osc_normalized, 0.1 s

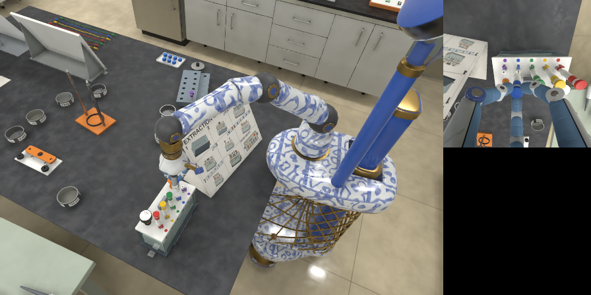R 497 400 1083, 1 0 -100, 63 78 0, 14, tips 0 -15 146, 13 7 146, -14 7 146. Base. Camera 228 877 1924, 15 -61 -78, -96 -29 4

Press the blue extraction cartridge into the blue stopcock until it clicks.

[0.000, 0.003, -0.008, 0.000, 0.000, 0.000, 1.00, 0.000, 0.000, 0.000, 0.000, 0.000, 0.000, 0.000, 0.000, 0.000, 0.000, 0.000, 0.000]
